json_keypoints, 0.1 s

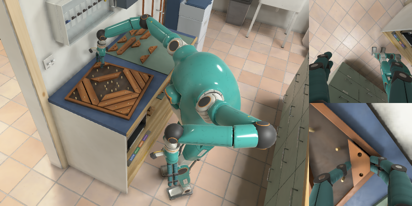R 491 -590 36, 12 -5 -99, 17 -98 7, 40, tips 0 -29 145, 12 29 146, -12 28 146. L 301 415 224, 0 -1 -100, 0 -100 1, 126, tips 0 75 145, 12 -74 147, -12 -74 147. Base. Camera 557 956 1209, -21 -67 -71, -97 24 6
{"right": {"points": [476.3, -583.8, 155.2, 485.6, -559.9, 34.2, 496.1, -619.1, 38.3], "thumb": [0.0, -28.9, 144.9], "index": [11.5, 28.6, 146.1], "middle": [-11.5, 28.2, 145.8]}, "left": {"points": [300.7, 415.6, 344.2, 300.8, 341.8, 224.7, 300.9, 487.9, 223.7], "thumb": [0.0, 75.1, 145.4], "index": [11.5, -74.0, 146.6], "middle": [-11.5, -74.0, 146.6]}, "base": [0.0, 0.0, 0.000]}

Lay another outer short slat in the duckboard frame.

{"right": {"points": [476.0, -584.3, 153.8, 484.8, -557.6, 32.7, 496.2, -621.7, 36.9], "thumb": [0.0, -31.9, 144.9], "index": [11.5, 31.6, 146.1], "middle": [-11.5, 32.2, 146.8]}, "left": {"points": [300.8, 415.4, 344.5, 300.9, 341.6, 225.0, 301.0, 487.7, 224.0]}, "base": [-0.1, -0.1, 0.000]}
